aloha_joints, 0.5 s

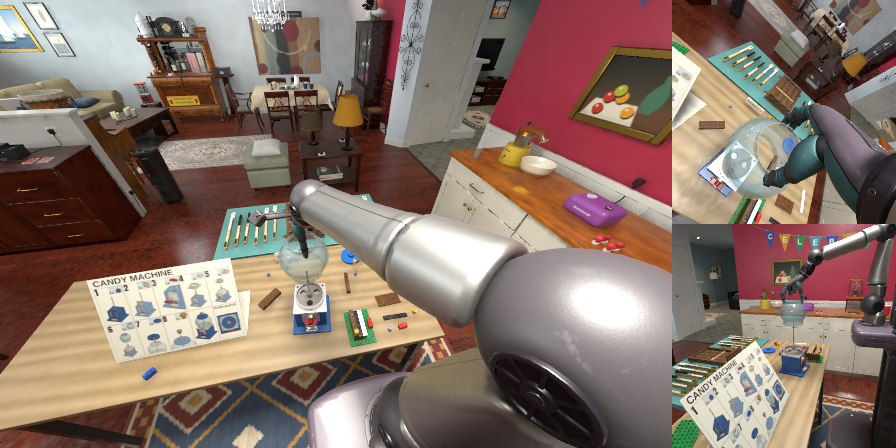R joints -18 -2 3 110 -14 37 23, 468 144 409, 0 0 -100, 99 11 0, 79, tips 15 -2 125, 24 92 126, 6 92 125, -10 42 56, -22 41 51. Torso joints 755. Base. Camera 24 138 853, 73 -15 -66, -20 -98 0
[-0.319, -0.043, 0.049, 1.928, -0.247, 0.644, 0.409, 0.82, 0.015, -0.002, 0.125, 0.024, 0.092, 0.126, 0.006, 0.092, 0.125, -0.010, 0.042, 0.056, -0.022, 0.041, 0.051, 0.755, 0.000, 0.000, 0.000]

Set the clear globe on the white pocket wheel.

[-0.316, 0.008, 0.054, 2.010, -0.308, 0.517, 0.480, 0.67, 0.016, 0.027, 0.126, 0.022, 0.079, 0.127, 0.006, 0.077, 0.123, -0.010, 0.042, 0.056, -0.021, 0.041, 0.052, 0.755, 0.000, 0.000, 0.000]
